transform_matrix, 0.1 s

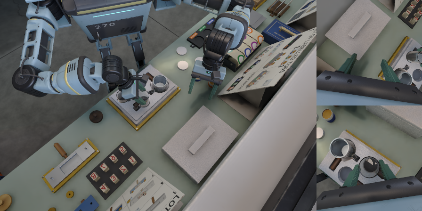R 487 33 110, 10 41 -91, 97 -22 0, 55. L 570 249 169, 34 -25 -91, -57 -82 1, 70. Base. Camera 878 -17 818, -42 13 -90, 27 96 1
right matrix: 0.201 0.975 0.098 0.487 0.884 -0.223 0.412 0.033 0.423 0.004 -0.906 0.110; gripper: 0.055
left matrix: 0.744 -0.572 0.344 0.570 -0.515 -0.820 -0.250 0.249 0.425 0.009 -0.905 0.169; gripper: 0.070
base: 0.000 0.000 0.000

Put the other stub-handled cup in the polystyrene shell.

right matrix: 0.201 0.975 0.099 0.488 0.884 -0.224 0.411 0.033 0.423 0.005 -0.906 0.099; gripper: 0.049
left matrix: 0.744 -0.572 0.344 0.571 -0.515 -0.820 -0.250 0.250 0.425 0.009 -0.905 0.169
